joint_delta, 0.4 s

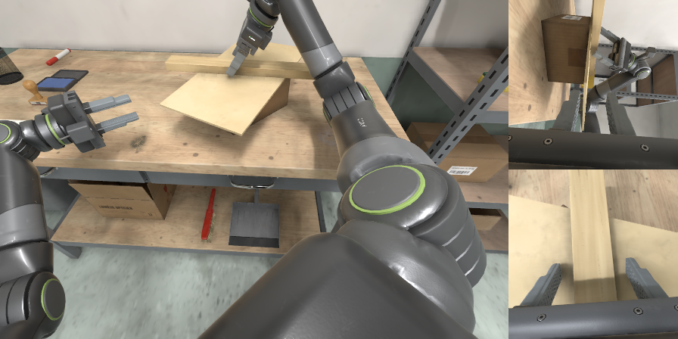R joints 50 57 84 70 -103 -29, 620 -434 1041, 48 27 -84, 65 -75 13, 80. L joints 58 -6 58 90 -81 24, 618 -139 1025, -16 -99 0, 0 0 100, 32. Torso joints 601. Camera 115 -55 1311, 50 -44 -75, -66 -75 0

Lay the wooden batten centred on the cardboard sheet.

R501500496500501496500
